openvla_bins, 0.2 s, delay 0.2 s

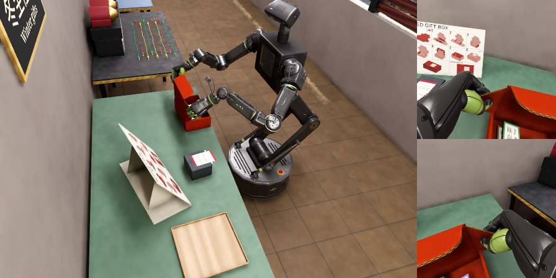R -202 -345 1854, -26 96 5, -94 -26 22, 0, tips 15 37 124, 20 51 125, 4 52 125, -13 54 123, -27 49 110. L -106 -155 1650, -55 22 81, 66 -48 58, 0, tips 14 -37 124, 21 -50 125, 4 -51 125, -13 -51 122, -27 -49 109. Base. Camera 1198, 3 -73 -68

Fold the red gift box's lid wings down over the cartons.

133 130 127 126 147 148 0 128 128 128 128 128 128 128 128 128 128 128 128 128 128 128 130 127 130 131 106 111 0 128 128 128 128 128 128 128 128 128 128 128 128 128 128 128 128 128 128
